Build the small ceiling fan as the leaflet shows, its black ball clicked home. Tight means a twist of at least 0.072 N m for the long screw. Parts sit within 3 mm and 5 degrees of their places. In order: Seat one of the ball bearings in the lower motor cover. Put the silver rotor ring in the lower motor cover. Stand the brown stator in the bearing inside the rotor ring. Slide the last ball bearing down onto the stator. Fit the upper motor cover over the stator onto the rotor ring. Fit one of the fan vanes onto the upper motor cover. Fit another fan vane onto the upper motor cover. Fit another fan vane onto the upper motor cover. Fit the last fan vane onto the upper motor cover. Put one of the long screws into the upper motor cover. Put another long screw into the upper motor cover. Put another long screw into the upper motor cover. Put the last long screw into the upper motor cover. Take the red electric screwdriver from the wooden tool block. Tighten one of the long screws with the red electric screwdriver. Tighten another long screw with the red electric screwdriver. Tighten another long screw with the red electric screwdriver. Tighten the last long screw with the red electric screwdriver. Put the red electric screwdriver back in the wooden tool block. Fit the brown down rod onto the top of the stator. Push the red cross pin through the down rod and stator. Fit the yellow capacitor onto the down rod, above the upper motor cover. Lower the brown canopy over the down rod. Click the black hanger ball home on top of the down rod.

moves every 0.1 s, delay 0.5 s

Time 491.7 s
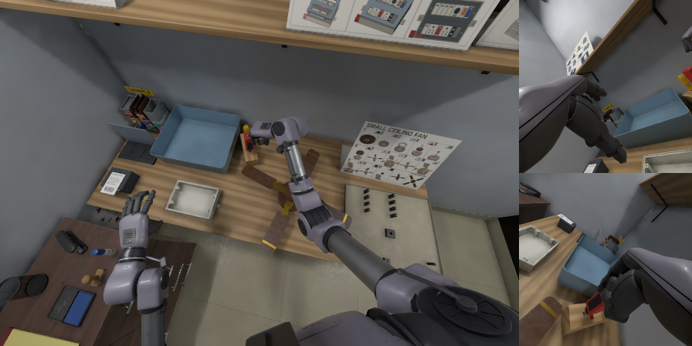C567 R495663357477597511410475536000t521544580i520547624m505544574r489540566l473538560e544640268 L412649280490571570510571430096t515512623i526395624m505394625r484394622l460398603e442647153 E482566

R495542487
R497546492499500500500
R500547499
R503547505500500501500
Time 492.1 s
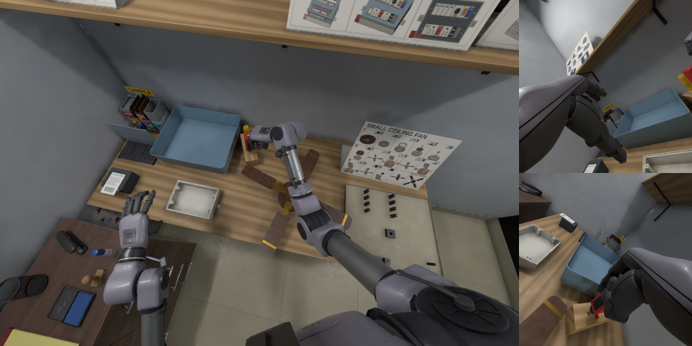C567 R494669353477597511410475536000t521544580i520547624m505544574r489540566l473538560e544642265 L412649280490571570510571430096t515512623i526395624m505394625r484394622l460398603e442647153 E482566

R506542512
R507538515500500501500
R506528514
R505519510500500500500
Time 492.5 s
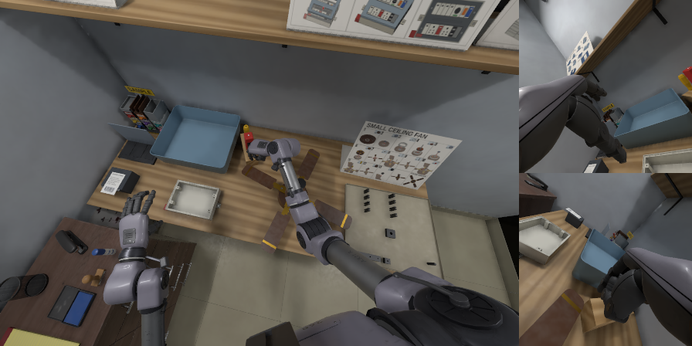C567 R492688349477597510410475536000t521544580i520547624m505544574r489540566l473538560e543645260 L412649280490571570510571430096t515512623i526395624m505394625r484394622l460398603e442647154 E482566

R503510506
hold
hold
hold
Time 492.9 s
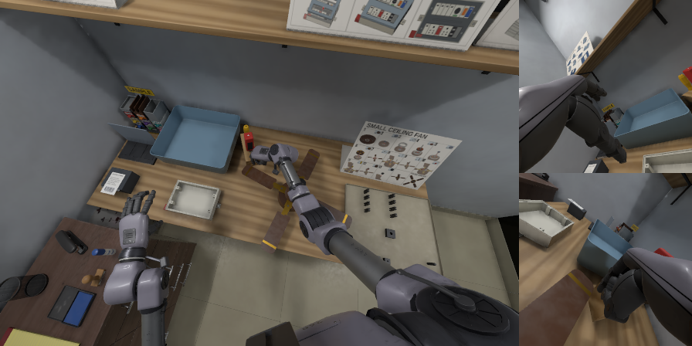C567 R494705354476597509410474536000t521544580i520547624m505544574r489540566l473538560e546641267 L412649280490571570510571430096t515512623i526395624m505394625r484394622l460398603e442647153 E482566

hold
hold
R501500499
hold
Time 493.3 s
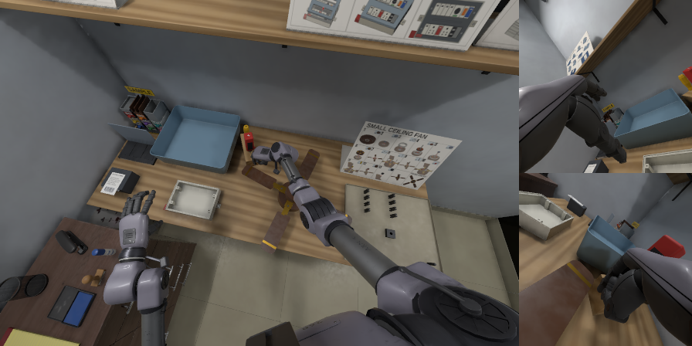C567 R495709356476597510410474536000t521544580i520547624m505544574r489540566l473538560e546637273 L412649280490571570510571430096t515512623i526395624m505394625r484394622l460398603e442647153 E482566

hold
hold
R500508500
R500515499
R500515498
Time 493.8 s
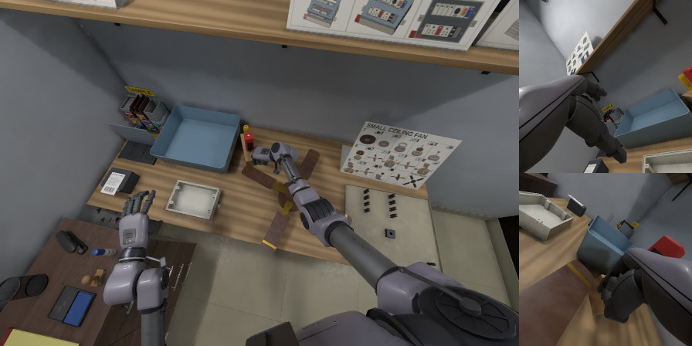C567 R495709356476597510410474536000t521544580i520547624m505544574r489540566l473538560e546637272 L412649280490571570510571430096t515512623i526395624m505394625r484394622l460398603e442647153 E482566

R499511497
R497506495
R496501495
R497500494
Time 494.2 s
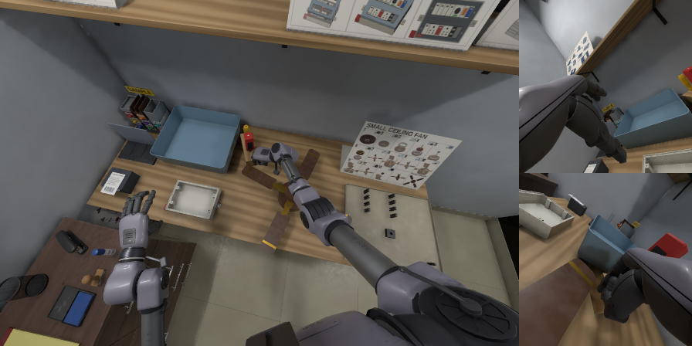C567 R496712355476597510410474536000t521544580i520547624m505544574r489540566l473538560e546637273 L412649280490571570510571430096t515512623i526395624m505394625r484394622l460398603e442647153 E482566

R498501495
R498500497
R499500499
hold
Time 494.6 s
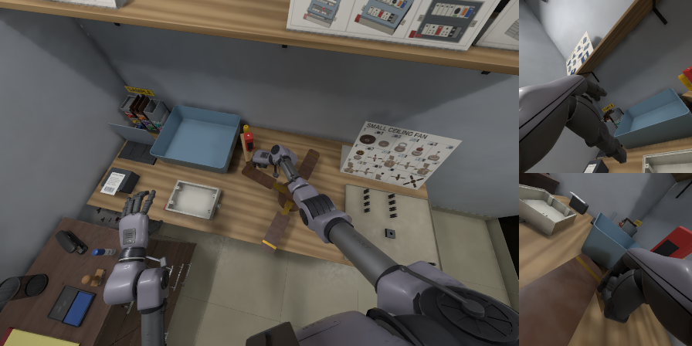C567 R495715354476597510410474536000t521544580i520547624m505544574r489540566l473538560e545635275 L412649280490571570510571430096t515512623i526395624m505394625r484394622l460398603e442647153 E482566

hold
R503494505
R505485509
R504471509
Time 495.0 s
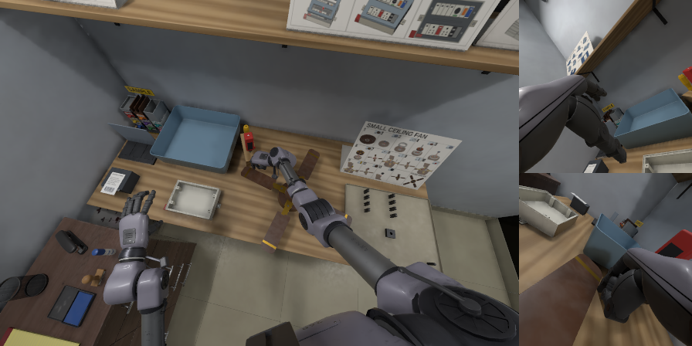C567 R494715352476597510410474536000t521544580i520547624m505544574r489540566l473538560e545637272 L412649280490571570510571430096t515512623i526395624m505394625r484394622l460398603e442647153 E482566

R505461505
R514462502500503500500
R527467503500506500500
R539479503499508500500
R547490503499510500500
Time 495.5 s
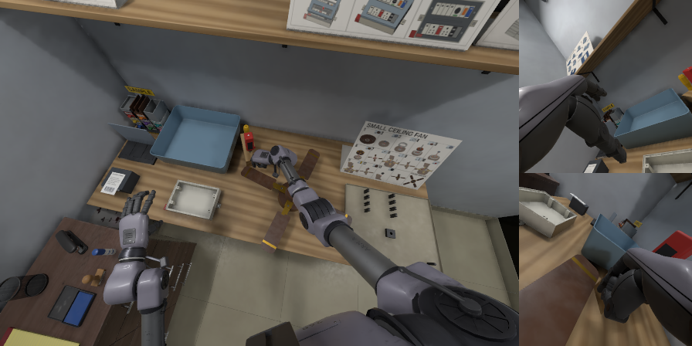C567 R495712354476596510410474536000t521544580i520547624m505544574r489540566l473538560e545637273 L412649280490571570510571430096t515512623i526395624m505394625r484394622l460398603e442647153 E482566

R551497503500511500500
R552500503500512500500
R551501503500512500500
R550500503500511500500
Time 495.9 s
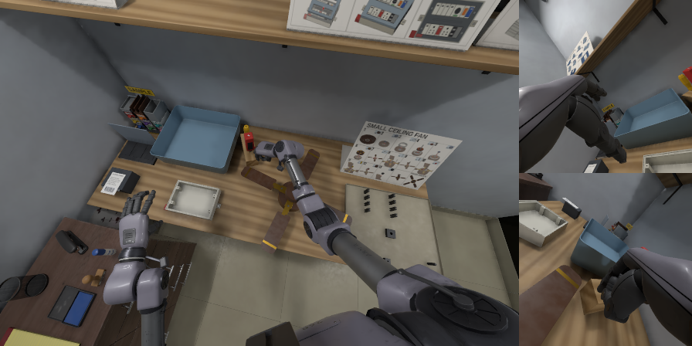C567 R501697356476597511412474540000t521544580i520547624m505544574r489540566l473538560e550643266 L412649280490571570510571430096t515512623i526395624m505394625r484394622l460398603e442647153 E482566

R550500503500511500500
R551500504500511500500
R551500503500511500500
R550501503500511500500
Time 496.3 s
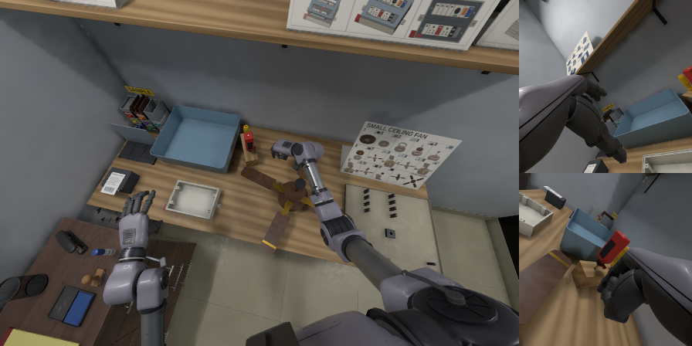C567 R522694357479597514420474554000t521544580i520547624m505544574r489540566l473538560e565647260 L412649280490571570510571430096t515512623i526395624m505394625r484394622l460398603e442647153 E482566

R550501503500511500500
R550502503501511500500
R550506503501512500500
R547512503500511500500
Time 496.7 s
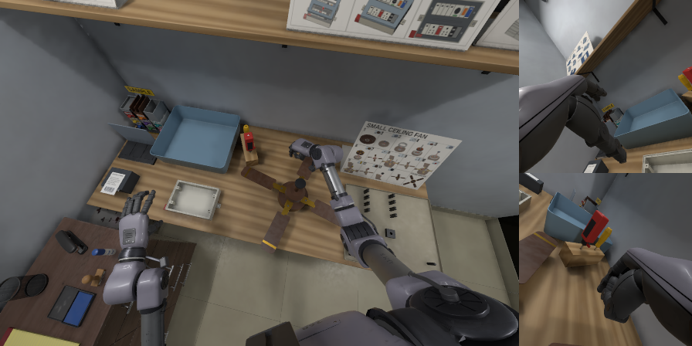C567 R545694359481597517430474566000t521544580i520547624m505544574r489540566l473538560e581647256 L412649280490571570510571430096t515512623i526395624m505394625r484394622l460398603e442647153 E482566

R539521503500509500500
R530528502500507499500
R518529501500504499500
R506523501
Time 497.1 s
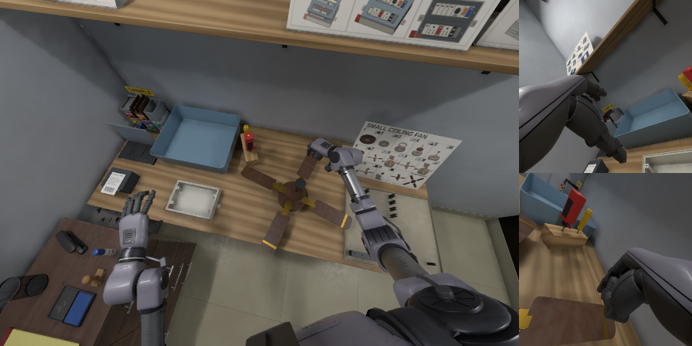C567 R567694361484597521442474577000t521544580i520547624m505544574r489540566l473538560e595643253 L412649280490571570510571430096t515512623i526395624m505394625r484394622l460398603e442647153 E482566

R501513500
hold
hold
hold
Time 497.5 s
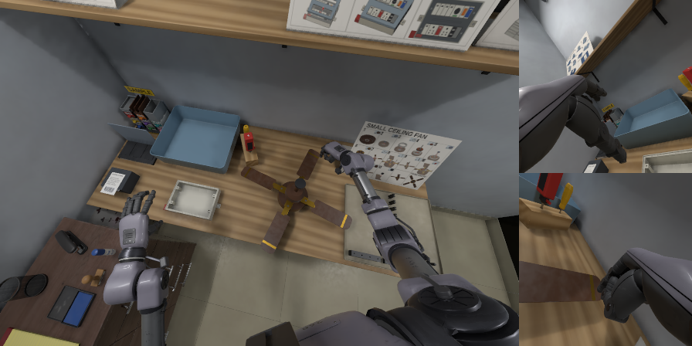C567 R584703362487597522453474584000t521544580i520547624m505544574r489540566l473538560e601640254 L412649280490571570510571430096t515512623i526395624m505394625r484394622l460398603e442647153 E482566

R500507500
R500513500500501500500
R498515501
R498513501
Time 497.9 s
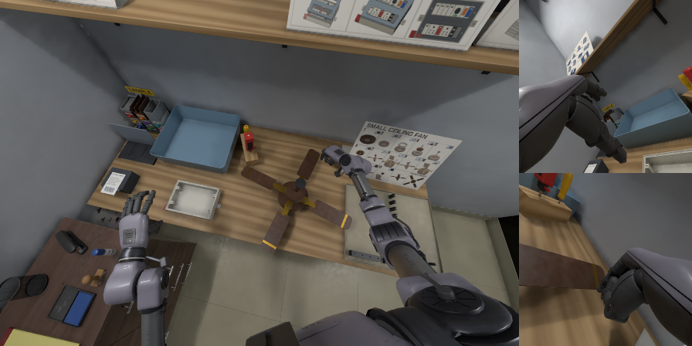C567 R586709362488597523454474585000t521544580i520547624m505544574r489540566l473538560e599641256 L412649280490571570510571430096t515512623i526395624m505394625r484394622l460398603e442647153 E482566

R497508502
R496503502
R495501502
R495500502
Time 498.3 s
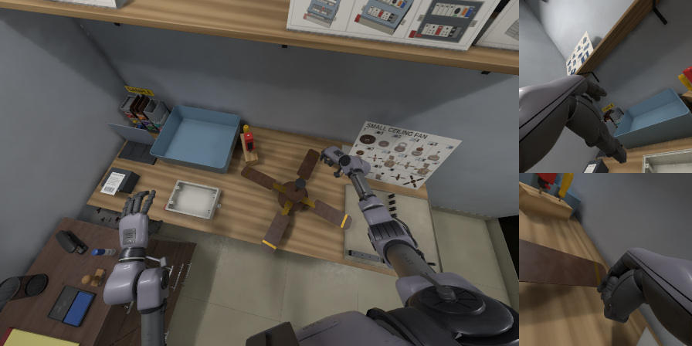C567 R586712362488597523454474585000t521544580i520547624m505544574r489540566l473538560e597641257 L412649280490571570510571430096t515512623i526395624m505394625r484394622l460398603e442647153 E482566

hold
R499499501
hold
hold
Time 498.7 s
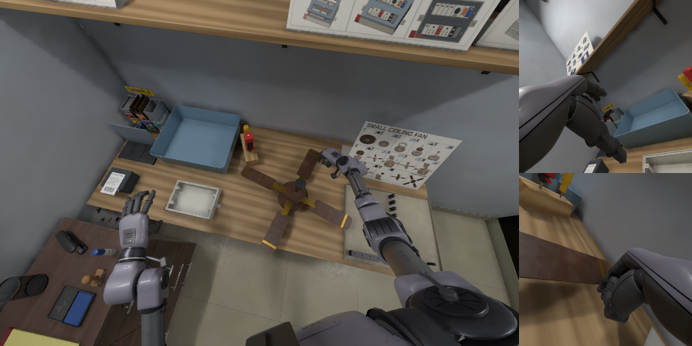C567 R585716363488597523455474585000t521544580i520547624m505544574r489540566l473538560e594641259 L412649280490571570510571430096t515512623i526395624m505394625r484394622l460398603e442647153 E482566

R505495497
R508489495
R503480499
R492474505
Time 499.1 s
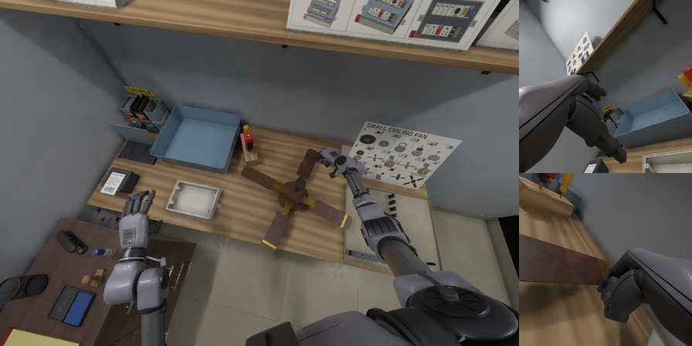C567 R583715363488597523455474585000t521544580i520547624m505544574r489540566l473538560e593641260 L412649280490571570510571430096t515512623i526395624m505394625r484394622l460398603e442647153 E482566

R476482513
R464494519
R459501522
R462501521
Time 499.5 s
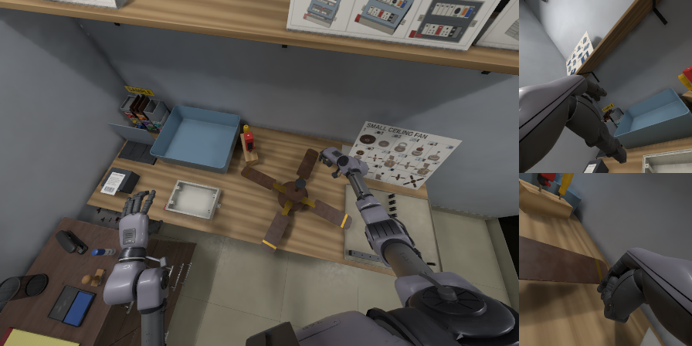C567 R585712362488597523455474585000t521544580i520547624m505544574r489540566l473538560e596641258 L412649280490571570510571430096t515512623i526395624m505394625r484394622l460398603e442647153 E482566

R472501516
R480501511
R489501505
hold
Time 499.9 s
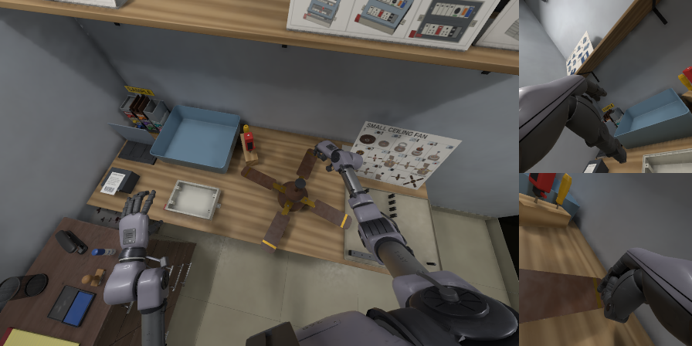C567 R574706368488597523455474585000t521544580i520547624m505544574r489540566l473538560e591642259 L412649280490571570510571430096t515512623i526395624m505394625r484394622l460398603e442647154 E482566

hold
R501500500
R501501500
R501509500
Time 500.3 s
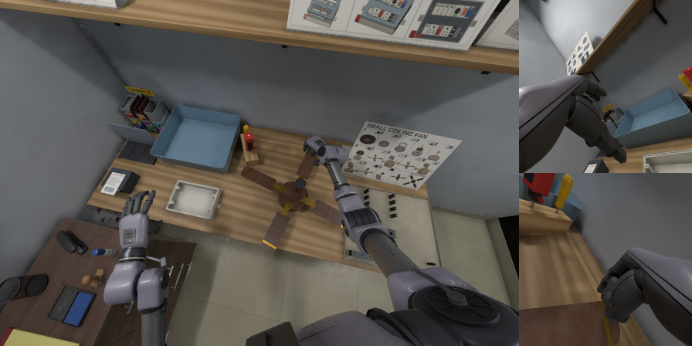C567 R563707375488597523455474585000t521544580i520547624m505544574r489540566l473538560e579642267 L412649280490571570510571430096t515512623i526395624m505394625r484394622l460398603e442647153 E482566

R501516499
R502515499
R505510498
R507505497
R506502496500499500500
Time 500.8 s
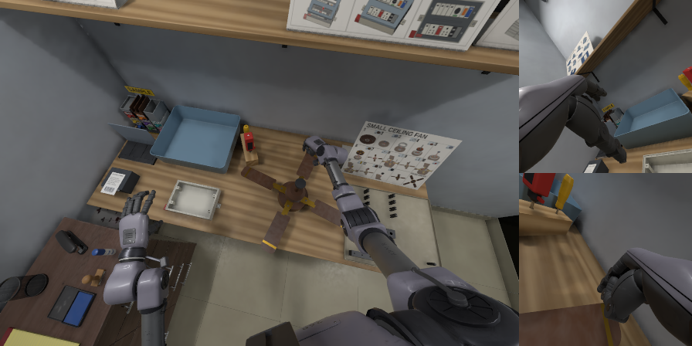C567 R563707375488597523455474585000t521544580i520547624m505544574r489540566l473538560e579642267 L412649280490571570510571430096t515512623i526395624m505394625r484394622l460398603e442647153 E482566

hold
hold
hold
R495493503
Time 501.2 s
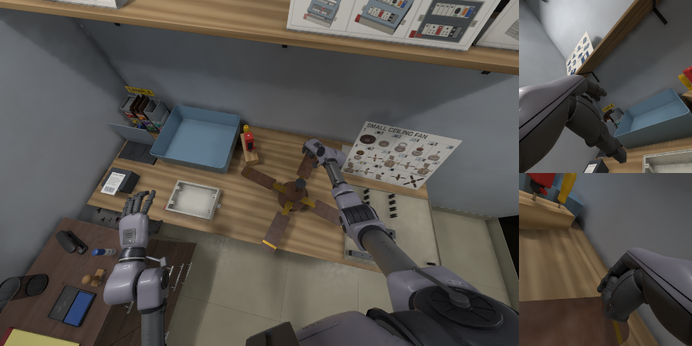C567 R564713374488597523455474585000t521544580i520547624m505544574r489540566l473538560e578640269 L412649280490571570510571430096t515512623i526395624m505394625r484394622l460398603e442647153 E482566

R491485504500501500500
R493475499500502500500
R499471488500504500500
R508481471500509500500
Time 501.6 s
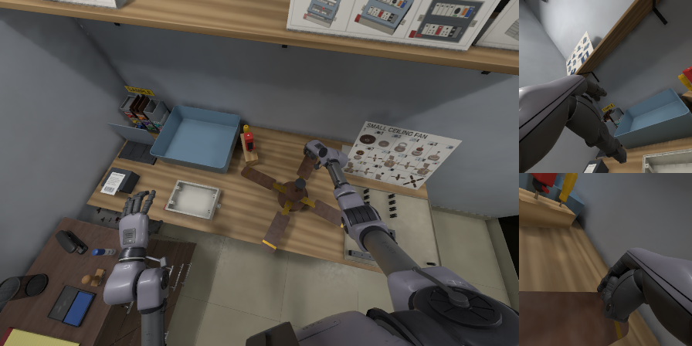C567 R565713373488597523454474585000t521544580i520547624m505544574r489540566l473538560e579641269 L412649280490571570510571430096t515512623i526395624m505394625r484394622l460398603e442647153 E482566

R512492456500513500500
R514500448500514500500
R514500448500515501500
R514500449500515501500
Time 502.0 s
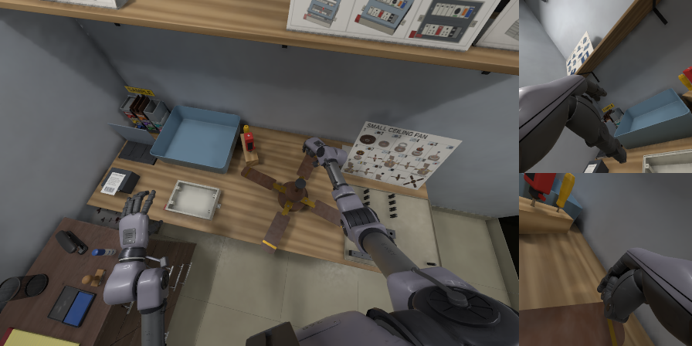C567 R563707374488597523455474586000t521544580i520547624m505544574r489540566l473538560e579642266 L412649280490571570510571430096t515512623i526395624m505394625r484394622l460398603e442647153 E482566

R515501447500515500500
R515502447500515500500
R515502448500515500500
R515501449500515500500
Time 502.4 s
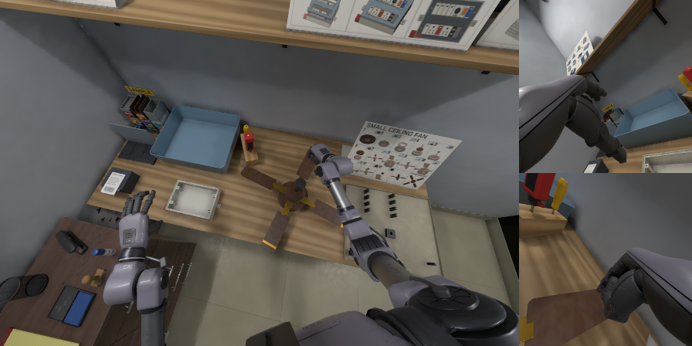C567 R568701357492597524470474592000t521544580i520547624m505544574r489540566l473538560e586650244 L412649280490571570510571430096t515512623i526395624m505394625r484394622l460398603e442647153 E482566

R515501447500515500500
R515502448500515500500
R515502448500515500500
R515502448500515500500
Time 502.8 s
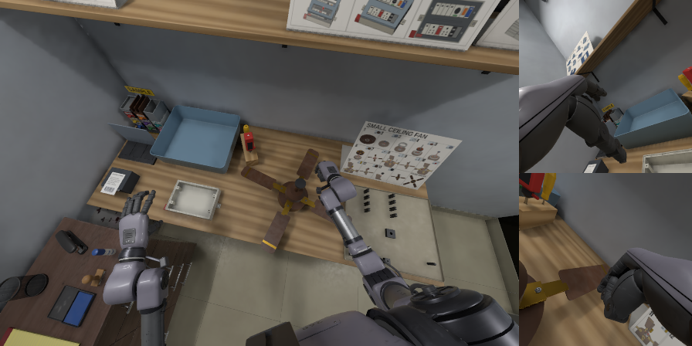C567 R574701335497597526491474596000t521544580i520547624m505544574r489540566l473538560e592650220 L412649280490571570510571430096t515512623i526395624m505394625r484394622l460398603e442647153 E482566

R516502447499515500500
R516502448499515500500
R515503448500515500500
R514508451500514500500
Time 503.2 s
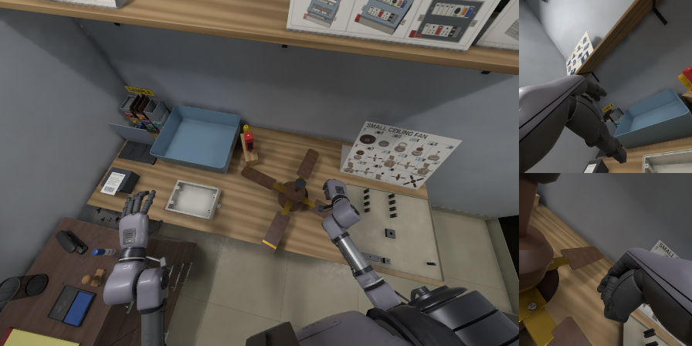C567 R581701313503597526513474596000t521544580i520547624m505544574r489540566l473538560e596646200 L412649280490571570510571430096t515512623i526395624m505394625r484394622l460398603e442647153 E482566

R513512456500513500500
R510517469500509500500
R505518482499505500500
R502512494
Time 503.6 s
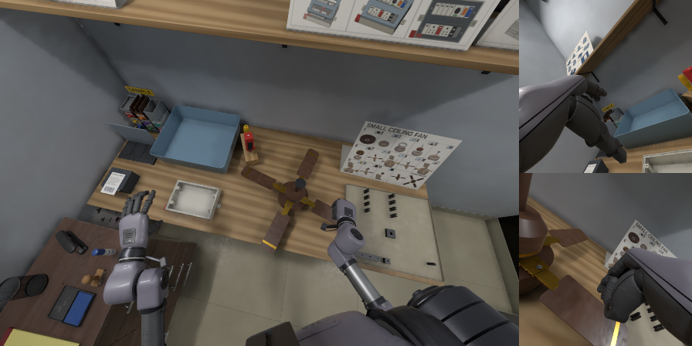C567 R588701291509597524534474590000t521544580i520547624m505544574r489540566l473538560e598637182 L412649280490571570510571430096t515512623i526395624m505394625r484394622l460398603e442647153 E482566

hold
hold
R500500500
R500502499
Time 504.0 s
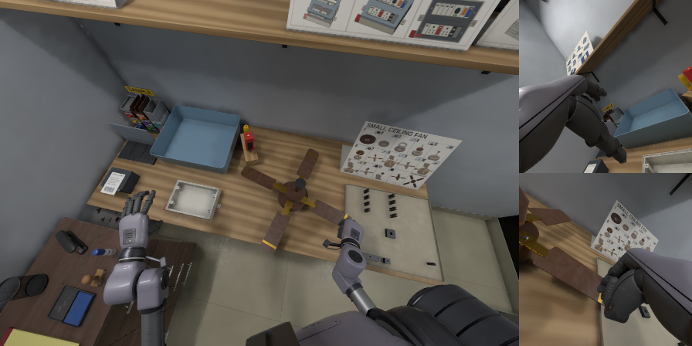C567 R593706273513596523550474583000t521544580i520547624m505544574r489540566l473538560e596631172 L412649280490571570510571430096t515512623i526395624m505394625r484394622l460398603e442647153 E482566

R500509499
R500516500
R501515502
R502510505
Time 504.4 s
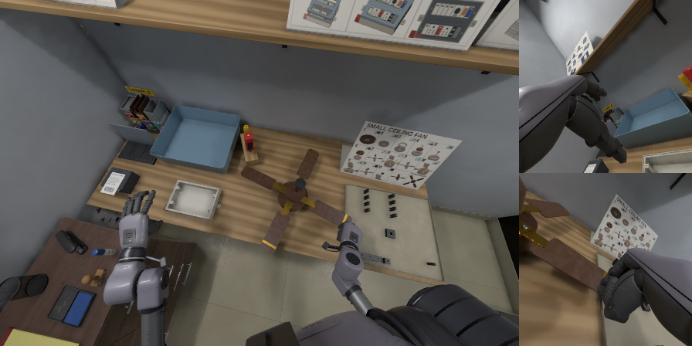C567 R594709271513597522551474582000t521544580i520547624m505544574r489540566l473538560e595631172 L412649280490571570510571430096t515512623i526395624m505394625r484394622l460398603e442647153 E482566

R503505506
R503502505
R502500503
hold
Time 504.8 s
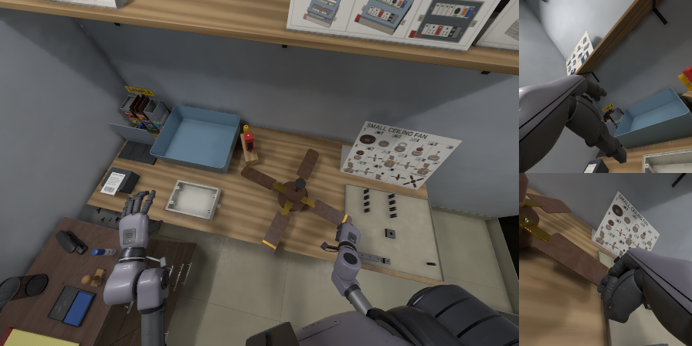C567 R594714271513597522551475582000t521544580i520547624m505544574r489540566l473538560e595632173 L412649280490571570510571430096t515512623i526395624m505394625r484394622l460398603e442647153 E482566

hold
hold
R498496495501500499500
R495489491
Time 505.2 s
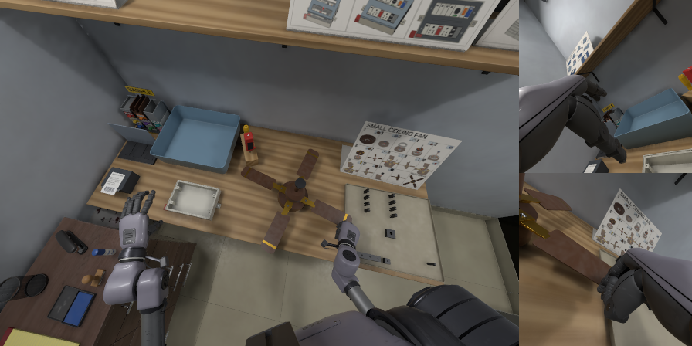C567 R595715273513597522551474582000t521544580i520547624m505544574r489540566l473538560e595634175 L412649280490571570510571430096t515512623i526395624m505394625r484394622l460398603e442647153 E482566

R493478489500500500500
R492470489
R486469483
R479473476
R476477475
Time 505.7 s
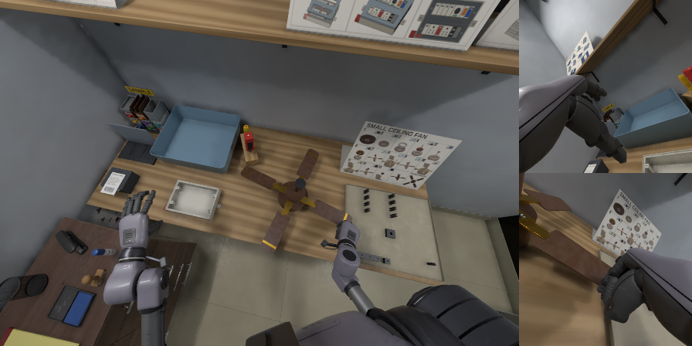C567 R595715273514597522551474582000t521544580i520547624m505544574r489540566l473538560e595634175 L412649280490571570510571430096t515512623i526395624m505394625r484394622l460398603e442647153 E482566

R478480477
R482484481
R488489486
R494494494
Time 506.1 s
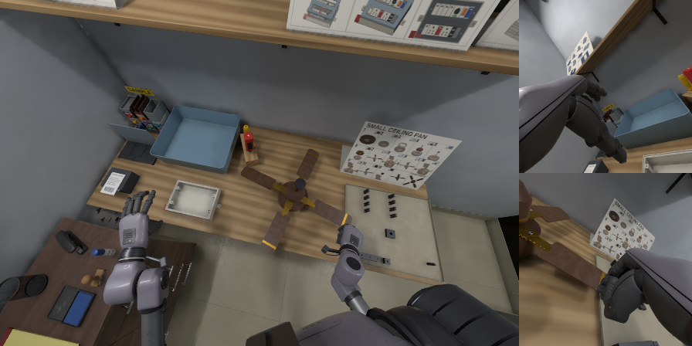C567 R591703267514597522551474582000t521544580i520547624m505544574r489540566l473538560e592628166 L412649280490571570510571430096t515512623i526395624m505394625r484394622l460398603e442647153 E482566

R498499498
hold
hold
R500500500i500498500
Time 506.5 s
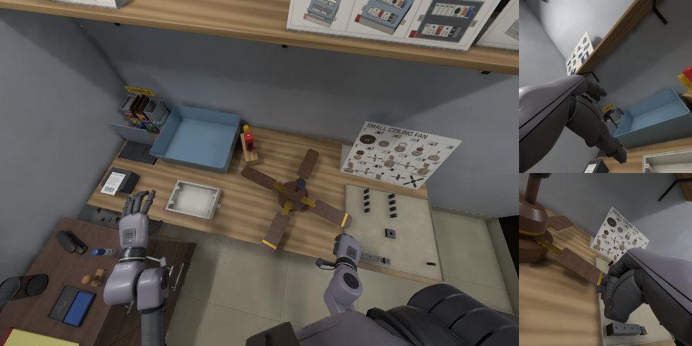C567 R581695257514596522551474582000t521544580i520547624m505544574r489540566l473538560e578620154 L412649280490571570510571430096t515512623i526395624m505394625r484394622l460398603e442647153 E482566

Rt500500508i501507503m500500504r500500501
Rt498491529i502526505m500501520r500499513l500498505
Rt495467543i504543504m500522542r500511539l500501526
Rt495449534i505549498m500555545r497547553l496525546
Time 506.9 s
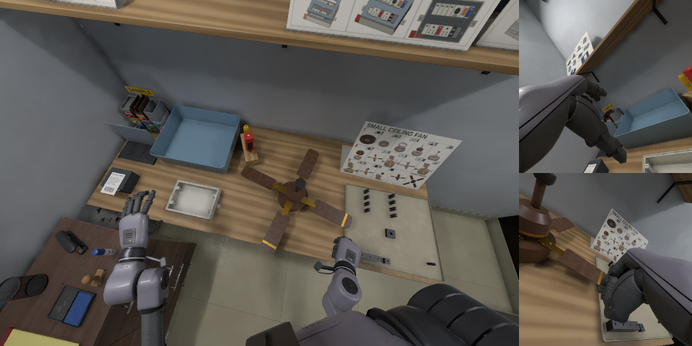C567 R580693255514596522551474582000t521544580i520547624m505544574r489540566l473538560e575618152 L412649280490571570510571430096t515512623i526395624m505394625r484394622l460398603e442647153 E482566

Rt496454515m500554529r495564541l489555540
Rt498472500i502518496m500537509r496548517l488559518
Rt499488498m500518500r498525501
Rr499511498l497516495
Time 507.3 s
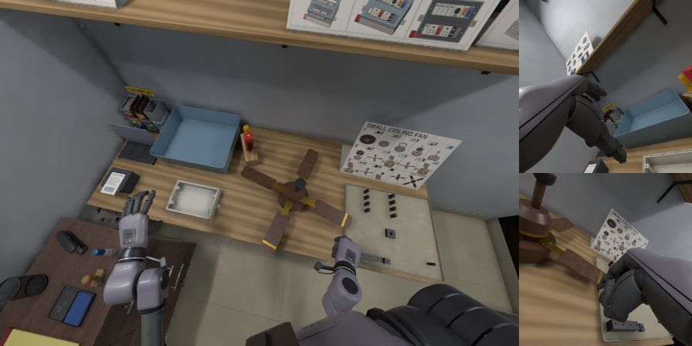C567 R580693255514597522551474582000t520542599i522563628m505543587r489538574l473536563e575618152 L412649280490571570510571430096t515512623i526395624m505394625r484394622l460398603e442647153 E482566

hold
Rl499503499
hold
Rl500502499
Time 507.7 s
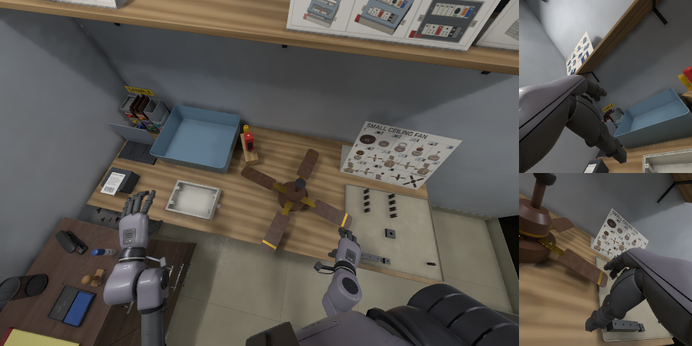C567 R580693255514597522551474582096t515491624i526604625m505599626r485597623l463590608e575618152 L412649280490571570510571430096t515512623i526395624m505394625r484394622l460398603e442647153 E482566

hold
hold
hold
hold
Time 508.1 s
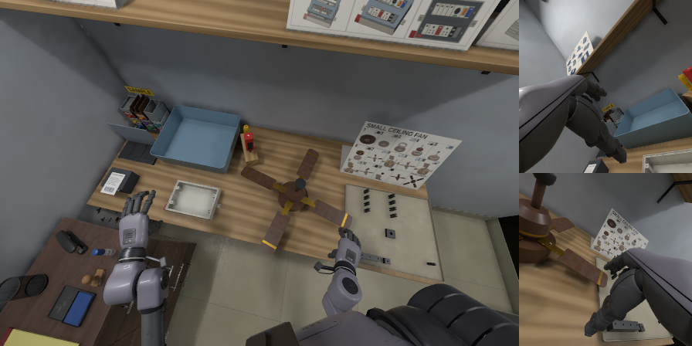C567 R580693255514596522551474582096t515488623i526604625m505606626r484606622l461600604e575618152 L412649280490571570510571430096t515512623i526395624m505394625r484394622l460398603e442647153 E482566

hold
hold
hold
hold
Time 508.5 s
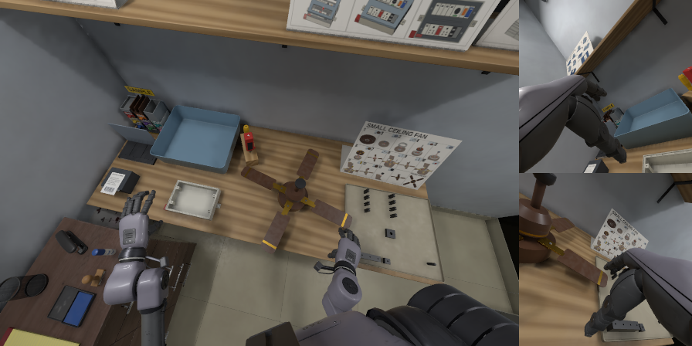C567 R580693255514597522551474582096t515487623i526604625m505606626r484606622l461600604e575618152 L412649280490571570510571430096t515512623i526395624m505394625r484394622l460398603e442647153 E482566

hold
hold
hold
hold
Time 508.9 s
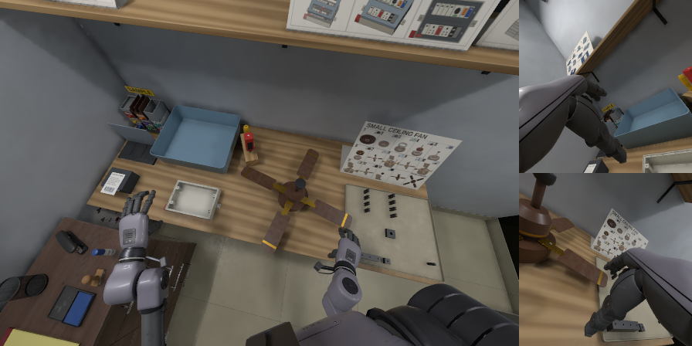C567 R580693255514597522551474582096t515488623i526604625m505606626r484606622l461600604e575618152 L412649280490571570510571430096t515512623i526395624m505394625r484394622l460398603e442647153 E482566

done
